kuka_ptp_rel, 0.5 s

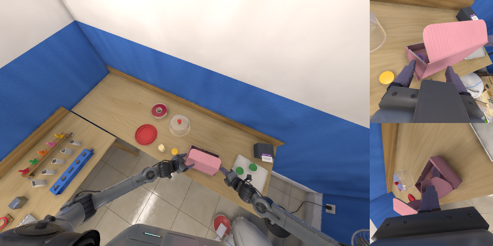R joints 6 62 -74 107 9 -19 -47, 310 -224 185, 50 40 -77, -60 -48 -64, 0. L joints -4 30 -52 99 -9 -24 30, 329 7 188, 43 -59 -68, -68 -71 18, 78. Torso joints 735. Base. Head 10 66. Camera 219 10 1045, 40 7 -91, 18 -98 0

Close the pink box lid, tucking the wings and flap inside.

R: PTP_REL {A1 0.65, A2 -1.10, A3 0.30, A4 -0.13, A5 -0.87, A6 -1.04, A7 0.10}
L: PTP_REL {A1 -0.27, A2 -1.49, A3 -0.93, A4 -0.44, A5 1.93, A6 -0.38, A7 -1.73}
L: GRIP(77.9)
